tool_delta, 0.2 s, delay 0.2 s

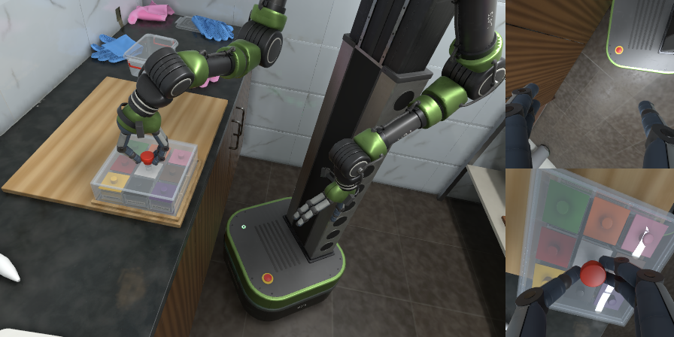R -190 574 574, 0 100 1, 97 -1 26, 21, tips 0 -18 145, 12 20 147, -12 21 146. L 279 750 563, -35 93 -15, 85 38 36, 126, tips 0 75 145, 12 -74 147, -12 -74 147. Base. Camera 1537, 9 71 70, 99 -12 0

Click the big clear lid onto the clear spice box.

R500501501500500500515t500490500i500509500m500509500 L500500500 B500500500
